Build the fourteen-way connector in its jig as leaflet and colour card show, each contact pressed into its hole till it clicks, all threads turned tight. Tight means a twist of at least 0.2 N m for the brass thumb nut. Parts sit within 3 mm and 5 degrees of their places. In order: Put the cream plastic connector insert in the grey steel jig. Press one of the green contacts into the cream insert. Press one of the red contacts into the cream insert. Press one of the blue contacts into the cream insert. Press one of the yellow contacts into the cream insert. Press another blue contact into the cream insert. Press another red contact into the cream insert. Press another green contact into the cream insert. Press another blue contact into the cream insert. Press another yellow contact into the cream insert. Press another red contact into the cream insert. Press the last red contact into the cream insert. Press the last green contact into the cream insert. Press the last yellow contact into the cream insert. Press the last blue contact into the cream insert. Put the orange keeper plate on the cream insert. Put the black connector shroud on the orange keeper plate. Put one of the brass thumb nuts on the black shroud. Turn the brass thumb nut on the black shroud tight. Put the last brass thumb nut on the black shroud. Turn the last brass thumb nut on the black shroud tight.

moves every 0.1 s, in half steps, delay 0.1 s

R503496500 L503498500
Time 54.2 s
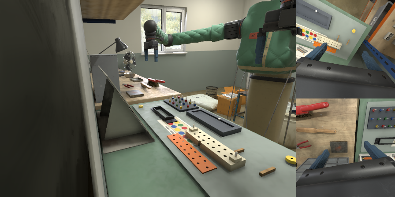C518 R504521522500600500554500416110e551480640 L587515350500600500554500416110e715458344

B501497500
B504488500
B507477500
B510468500
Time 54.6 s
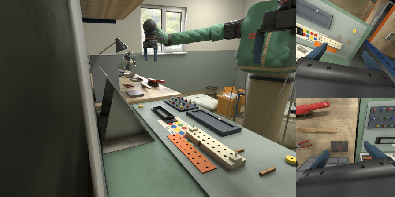C518 R501520525500600501554501416110e546480644 L584515352500600500554501416110e710458348

L493494513 B513460500
B515453499
B517448499
R504496501 B517448500
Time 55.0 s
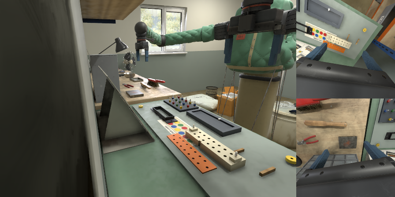C518 R484521540500600500553500415110e531480657 L566515367500600500553500415110e694458361

B516449500
B514454499
B512463499
B509471499
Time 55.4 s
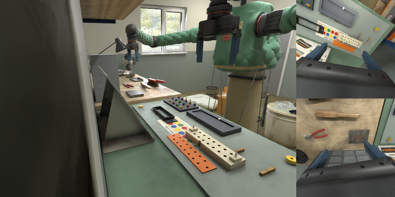C518 R469521552500600500553500415110e518480668 L551514379500600500553500415110e682458372

B506482500
B503492500
hold
hold
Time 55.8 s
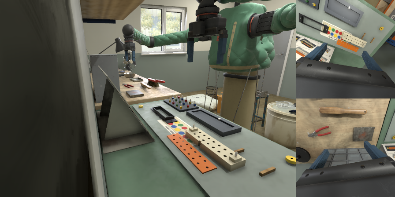C518 R464521556500600500553500415110e511480674 L547515383500600500553500415110e675458378

hold
hold
hold
hold
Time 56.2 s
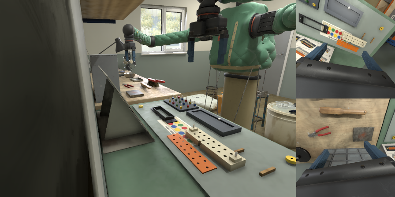C518 R464521556500600500553500415110e511480674 L546515383500600500553500415110e674458378

hold
hold
hold
L505512494500488500466
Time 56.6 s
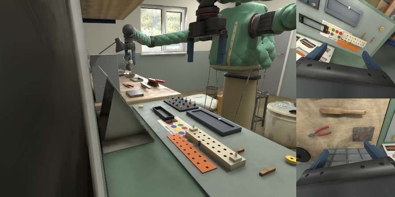C518 R464521556500600500553500415110e511480674 L547515383500600500553500415110e674458378

L505528486500476500500
L504546478500462500500
L504558471500450500500
L507570466500442500500
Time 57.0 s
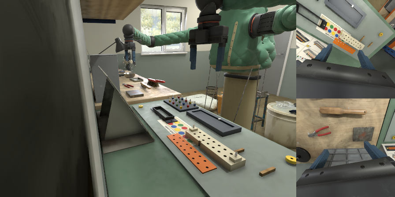C518 R464521556500600500553500415110e511480674 L547525379501600500575500434076e674462377

L509570464499440502500
L510572465499438502500e483528503
L507572466499438502500
L507570466499440502500
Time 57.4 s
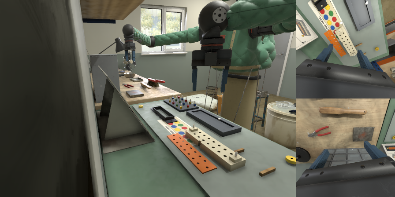C518 R464521556500600500553500415110e511480674 L548541371500600500597500475076e675468377

L507570466500440500500
L506572465500440500500
L506570467499442502500
L507566473499450502500
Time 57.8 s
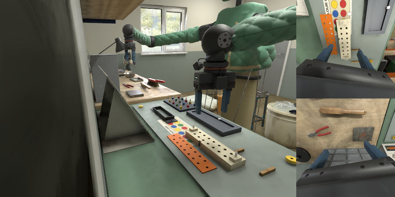C518 R464521556500600500553500415110e511480674 L549557363500600500598500520076e673475378

L507556480499464502500
L504546491499480502500
L502536497e468518507
L503520500500500500500
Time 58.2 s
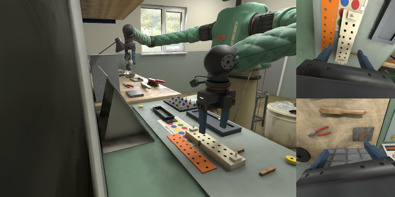C518 R464521556500600500553500415110e511480674 L550568360500600500593500537076e673479378

L502502501
hold
hold
hold
hold
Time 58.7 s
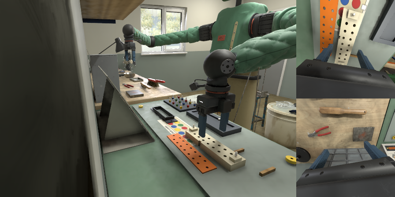C518 R464521556500600500553500415110e511480674 L550570360500600500593500537076e672480378

hold
L502496501
L503494502
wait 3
L502512501
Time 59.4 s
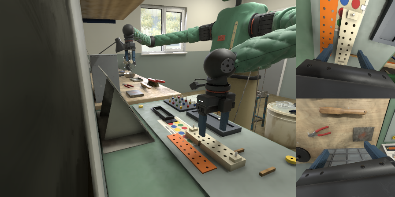C518 R464521556500600500553500415110e511480674 L550569360500600500593500537076e672479378

L502528501
L502540501
L502542501
L502534501
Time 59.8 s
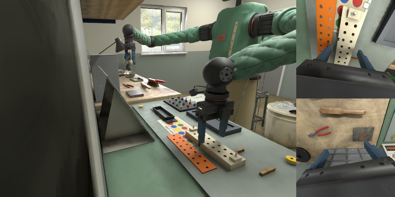C518 R464521556500600500553500415110e511480674 L550576360500600500593500537076e671482379

L502522501
L504510501
hold
hold
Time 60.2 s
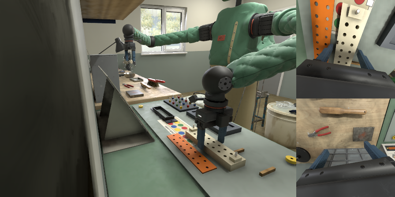C518 R464521556500600500553500415110e511480674 L550581360500600500593500537076e670485379

L502496501500500500460
L502498501500500500460
L502498501500500500460
L503498500500500500460
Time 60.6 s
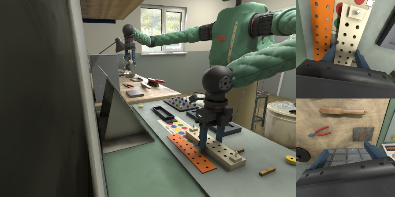C518 R464521556500600500553500415110e511480674 L550581360500600500593500537058e670485379

L503498500500500500490
L503498500500500500490
L503498500500500500490
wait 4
L503480500
L502460501
L504432508
L508416516500496500500
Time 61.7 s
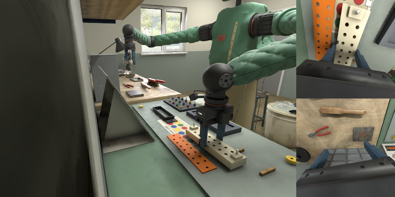C518 R464521556500600500553500415110e511480674 L550576360500600500593500537058e672482378

L509434519500478500500
L508466520500458500500e492492501
L506486522500450500500e486498502
L508490523500448500500e489500502
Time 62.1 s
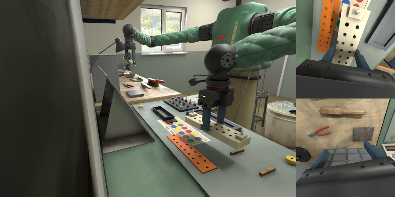C518 R465521556500600500553500415110e511480674 L551565364500600500583500556058e675478377

L510492527500448500500
L513494529500450500500
L513492529502450501500
L515494528502450501500
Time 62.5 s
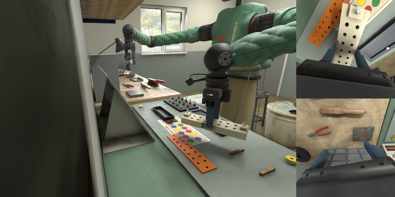C518 R464521556500600500553500415110e511480674 L553565370500600500554500584058e678478377

L513494529500448500500
L513496529500448500500
L511496530500450500500e489502502
L512496528500448500500e489502502
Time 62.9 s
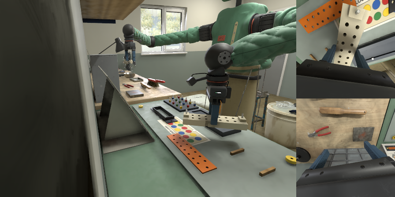C518 R464521556500600500553500415110e511480674 L556565376500600500517500598058e680478377

L512492528500448500500e489506502
L515494531500448500500e492506501
L513494529500448500500e492506501
L512494528500450500500e489508502
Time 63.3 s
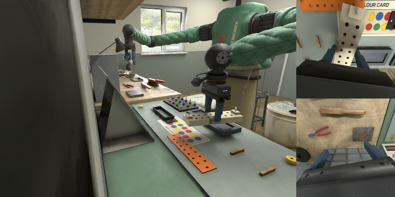C518 R464521556500600500553500415110e511480674 L558565382500600500477500597058e682478376

L513494529500450500500e492506501
L513494529500450500500e492504501
L512496528500448500500e492506501
L511494530500448500500e489508502
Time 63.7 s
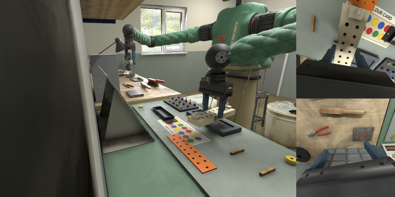C518 R464521556500600500553500415110e511480674 L561565388500600500441500581058e684478376

L512494528501450498500e489510502
L513494529502450501500e489508502
L513496529500450500500e492508501
L513494529500450500500e489508502
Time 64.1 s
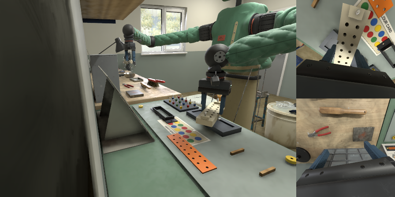C518 R464521556500600500553500415110e511480674 L563565394500600500417500556058e685479376

L513496529500448500500e489508502
L513496527500448500500e489508502
L512494528500450500500e489508502
L512494528502450501500e489508502
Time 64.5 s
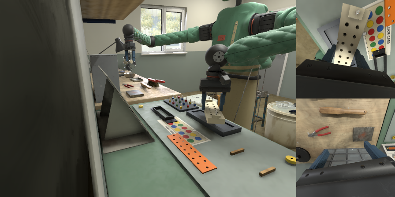C518 R464521556500600500553500415110e511479674 L565565401500600500401500515058e687479376

L513498527502448501500e489508502
L512500524501450498500e486510502
L511506523501456496500e479508502
L510514520499466492500
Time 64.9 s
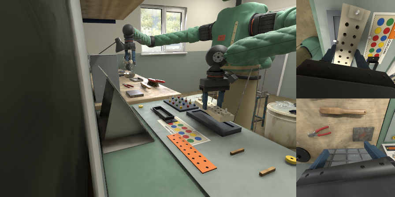C518 R464521556500600500553500415110e511480674 L567566406500600500403501476058e687480376

L509522514501482486500
L509526509500496483500
L505518504501500488500
hold
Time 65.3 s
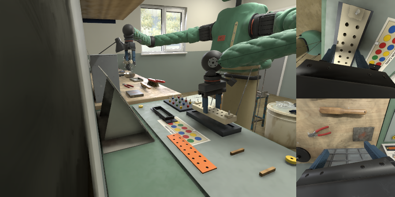C518 R464521556500600500553500415110e511480674 L569572409511599501407510465058e681483377

L504494501500500500500
hold
hold
hold
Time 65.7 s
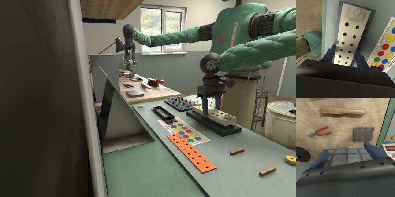C518 R464521556500600500553500415110e511480674 L569572409511599501407511465058e681483377

hold
hold
L501502498
L501508498
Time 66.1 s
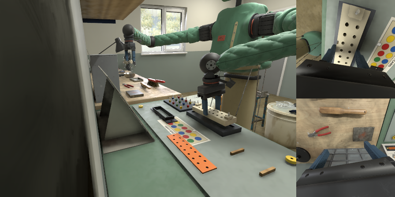C518 R464521556500600500553500415110e511480674 L569573409511599501407511465058e681483377

L503508500
L502502501
L499498502
L495496504
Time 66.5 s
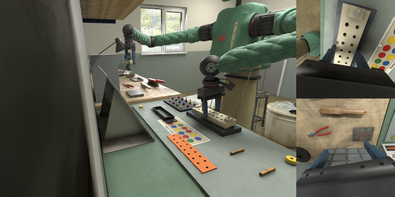C518 R464521556500600500553500415110e511480674 L569575409511599501407511465058e681484377

L494494505
L495494504
L499496502499500504500
L500498500499500509500
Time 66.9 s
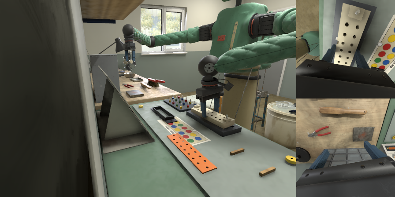C518 R464521556500600500553500415110e511480674 L568575409512599501407511465058e680484377

L502500501499500512500
L502502501499500512500
L503502500500500510500
L503502500500500507500
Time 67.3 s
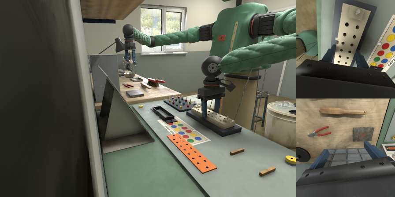C518 R464521556500600500553500415110e511480674 L568576409504600500406504465058e683485377

L503502500500500507500
L503502500
L503500500
L503500500
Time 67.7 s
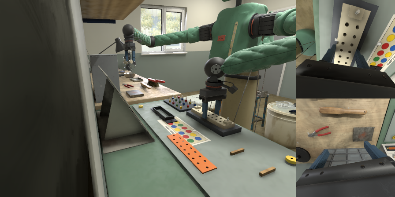C518 R464521556500600500553500415110e511480674 L568577409500600500406500465058e686485377

hold
hold
R516504484500500500460 L503500500500500500514
R529512467500502500460 L503496500
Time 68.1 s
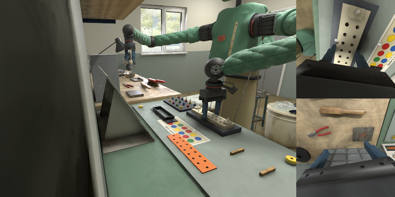C518 R465521555500600500553500415107e511480673 L568578409500600500406500465058e686486377

R543522444500504500460 L503478500
R554528428500504500460 L503454500
R563532420500504500460 L504428498e497474498
R566532419500504500471 L501410491e500468497
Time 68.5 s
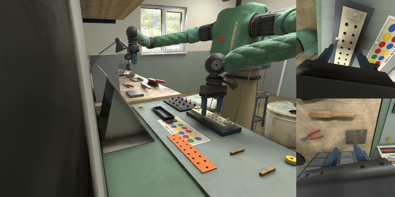C518 R476528540500600500551500414029e507484663 L569569409500600500406500465072e688482376

R565530421500504500500 L493418463e497472498
R563532420499504502500 L486438431e491478499
R564534415499506502500 L481452410
R564534415500506500500 L478458400
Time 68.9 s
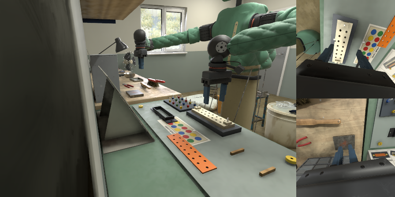C518 R490536522500600500547500412018e503490648 L565555395500600500406500465072e689476376

R564534418500504500500 L478464400
R563532420498504499500 L480464402
R563532422498504499500 L480464404
R563532422500504500500e495526408 L479462403e460490501
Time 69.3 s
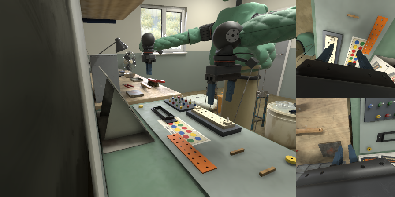C518 R503544503500600500544500410018e500496630 L560548372500600501406500465072e687474376

R563532422499504502500e499526406 L477462405e453488500
R561532423499506502500e502528408 L479462406
R562534421 L479464409
R562532421498504499500 L479466416
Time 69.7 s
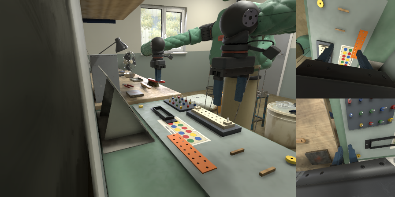C518 R517552486500600501541501409018e500501611 L556540351500600501406500465072e680471376

R564532418498506499500 L485472432
R562532421 L490482459
R562532424499504502500 L497488480
R560532427499504502500
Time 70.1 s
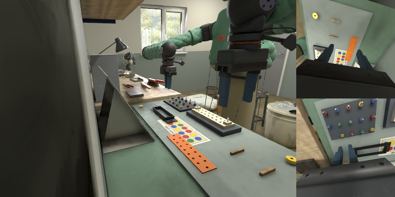C518 R531560467500600501538501407018e504507591 L553537339500600501406500465072e675470377

R550534437497504500500
R537536455
R523544475500502500500
R510548490
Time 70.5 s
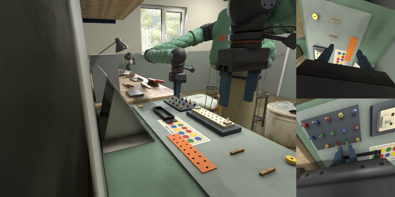C518 R539569456500600501535501407018e508512579 L553537340500600500406500465072e675470377

R503544500
R500536503
R500520503
hold
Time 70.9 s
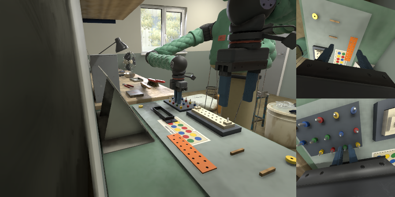C518 R539577456500600501535501406018e510515578 L553537340500600500406500465072e675470377

hold
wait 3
R500496503
R501494506 L500494507
hold
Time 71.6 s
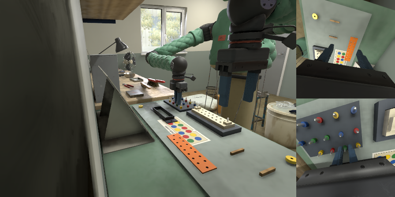C518 R539577456500600501535501406018e510515579 L553537340500600500406500465072e675470377

hold
R500496503 L500496503
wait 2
R499498504
R498498503
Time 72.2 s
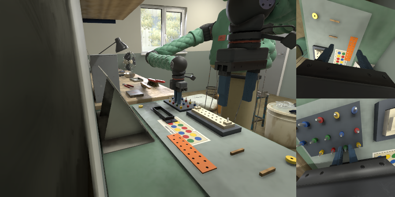C518 R539577456500600501535501406018e510515579 L553537340500600500406500465072e675470377

R498498503
hold
R500498503500500500482
hold
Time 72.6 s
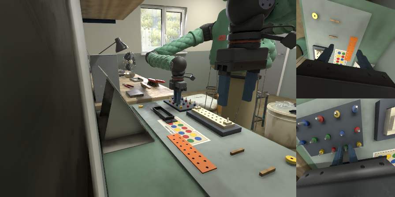C518 R539577456500600501535501406018e510515579 L553536340500600500406500465072e675470377

hold
hold
hold
hold
R500492503
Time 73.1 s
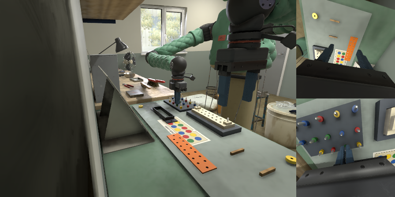C518 R539577456500600501535501406005e510515579 L553537340500600500406500465072e675470377

R500476503
R502458501
R503436500e498484486
R509426487
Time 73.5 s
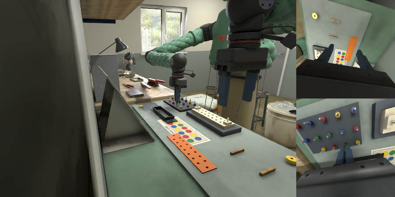C518 R539569456500600500535501406005e509512579 L553537340500600500406500465072e675470377

R526442457
R540466428
R549482412
R550490407
